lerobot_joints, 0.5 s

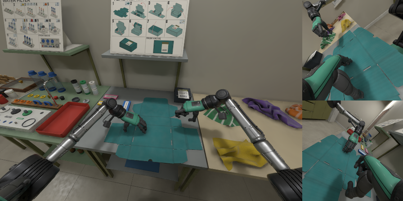R joints 37 30 -25 79 83 -81 -67, 512 -143 95, 4 21 -98, 11 97 21, 28, tips 16 17 107, 16 77 108, 6 43 75, -10 41 66, -21 39 60. L joints 32 29 -32 81 73 -80 -69, 475 130 16, 2 -2 -100, -1 100 -2, 96, tips 16 8 123, 21 -106 124, 4 -105 126, -12 -107 122, -28 -104 102. Torso joints 352. Base. Head 4 38. Camera 100 6 560, 77 6 -63, 7 -100 0
{"right_j1.pos": 36.6, "right_j2.pos": 29.9, "right_j3.pos": -24.6, "right_j4.pos": 79.3, "right_j5.pos": 83.5, "right_j6.pos": -81.0, "right_j7.pos": -66.7, "right_grip.pos": 29, "right_thumb_x.pos": 16.4, "right_thumb_y.pos": 17.0, "right_thumb_z.pos": 106.9, "right_index_x.pos": 16.1, "right_index_y.pos": 77.0, "right_index_z.pos": 107.8, "right_middle_x.pos": 6.2, "right_middle_y.pos": 43.4, "right_middle_z.pos": 74.6, "right_ring_x.pos": -9.7, "right_ring_y.pos": 40.7, "right_ring_z.pos": 66.3, "right_little_x.pos": -20.7, "right_little_y.pos": 39.0, "right_little_z.pos": 59.7, "left_j1.pos": 32.4, "left_j2.pos": 28.5, "left_j3.pos": -31.5, "left_j4.pos": 80.8, "left_j5.pos": 73.4, "left_j6.pos": -79.7, "left_j7.pos": -69.0, "left_grip.pos": 100, "left_thumb_x.pos": 16.1, "left_thumb_y.pos": 8.2, "left_thumb_z.pos": 123.3, "left_index_x.pos": 21.1, "left_index_y.pos": -105.7, "left_index_z.pos": 124.2, "left_middle_x.pos": 4.2, "left_middle_y.pos": -104.5, "left_middle_z.pos": 125.7, "left_ring_x.pos": -12.5, "left_ring_y.pos": -106.9, "left_ring_z.pos": 121.5, "left_little_x.pos": -28.1, "left_little_y.pos": -104.4, "left_little_z.pos": 102.2, "t1.pos": 351.9, "forward.pos": 0.0, "left.pos": 0.0, "turn_left.pos": 0.0, "pan.pos": 4.1, "tilt.pos": 37.6}

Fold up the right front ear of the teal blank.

{"right_j1.pos": 14.4, "right_j2.pos": 42.8, "right_j3.pos": -18.5, "right_j4.pos": 105.9, "right_j5.pos": 89.3, "right_j6.pos": -77.9, "right_j7.pos": -64.3, "right_grip.pos": 29, "right_thumb_x.pos": 16.0, "right_thumb_y.pos": 16.4, "right_thumb_z.pos": 106.8, "right_index_x.pos": 16.1, "right_index_y.pos": 77.1, "right_index_z.pos": 107.9, "right_middle_x.pos": 7.0, "right_middle_y.pos": 43.4, "right_middle_z.pos": 74.1, "right_ring_x.pos": -9.8, "right_ring_y.pos": 40.1, "right_ring_z.pos": 66.2, "right_little_x.pos": -21.3, "right_little_y.pos": 39.0, "right_little_z.pos": 59.8, "left_j1.pos": 32.6, "left_j2.pos": 28.3, "left_j3.pos": -32.4, "left_j4.pos": 79.8, "left_j5.pos": 72.4, "left_j6.pos": -79.8, "left_j7.pos": -68.9, "left_grip.pos": 99, "left_thumb_x.pos": 15.0, "left_thumb_y.pos": 6.6, "left_thumb_z.pos": 123.8, "left_index_x.pos": 21.1, "left_index_y.pos": -105.7, "left_index_z.pos": 124.2, "left_middle_x.pos": 5.2, "left_middle_y.pos": -99.6, "left_middle_z.pos": 126.8, "left_ring_x.pos": -12.5, "left_ring_y.pos": -106.9, "left_ring_z.pos": 121.5, "left_little_x.pos": -28.1, "left_little_y.pos": -104.4, "left_little_z.pos": 102.2, "t1.pos": 351.6, "forward.pos": 0.0, "left.pos": 0.0, "turn_left.pos": 0.0, "pan.pos": 4.1, "tilt.pos": 37.6}
